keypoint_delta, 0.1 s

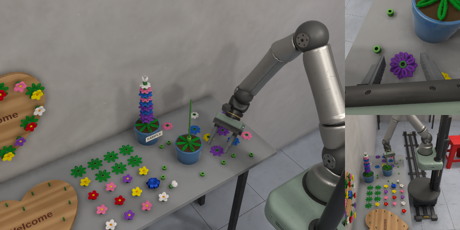R 185 1019 977, -44 71 -56, -79 0 62, 63. Camera 1050, 1 66 75, 100 -1 0

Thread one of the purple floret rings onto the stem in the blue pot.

R500510499
